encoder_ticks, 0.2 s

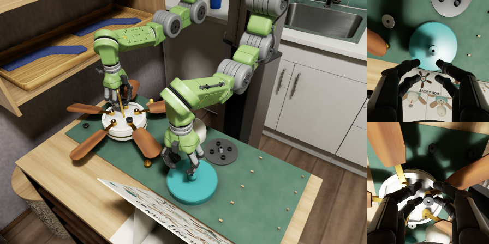R joints -15 -2 80 27 131 133 -60, 537 -72 110, 0 0 -100, -89 -45 0, 21, tips 19 -19 146, 18 18 147, -18 21 147, -18 -19 147. L joints 18 6 61 50 111 158 33, 535 348 139, 0 0 -100, -50 87 0, 31, tips 19 23 146, 18 -24 147, -18 -23 146, -18 24 147. Torso joints 740. Base. Camera 812 760 786, -41 -59 -69, -81 59 -3
1874,2031,2953,2354,3542,3558,1365,21,19,-19,146,18,18,147,-18,21,147,-18,-19,147,2256,2119,2740,2614,3309,3849,2419,31,19,23,146,18,-24,147,-18,-23,146,-18,24,147,740,0,0,2048

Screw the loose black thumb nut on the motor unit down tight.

1873,2011,2940,2406,3521,3587,1538,12,19,-13,144,18,8,143,-18,9,143,-18,-8,143,2256,2118,2742,2613,3309,3850,2418,31,19,23,146,18,-23,147,-18,-23,146,-18,24,146,740,0,0,2048
